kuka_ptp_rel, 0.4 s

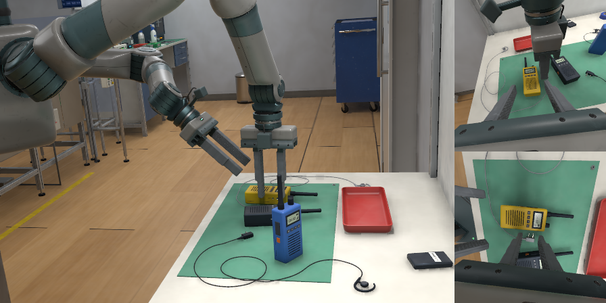R joints -51 141 7 107 -63 34 -7, 534 -438 863, -3 -2 -100, 61 -79 0, 40. L joints 82 -11 -101 99 -146 65 -103, 513 -339 918, 48 -55 -68, -75 -66 0, 72. Torso joints 700. Camera -199 -1467 1336, 49 83 -27, 84 -53 -8

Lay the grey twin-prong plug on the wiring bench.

R: PTP_REL {A1 -0.32, A2 0.11, A3 -0.10, A4 0.01, A5 -0.10, A6 -0.39, A7 0.38}
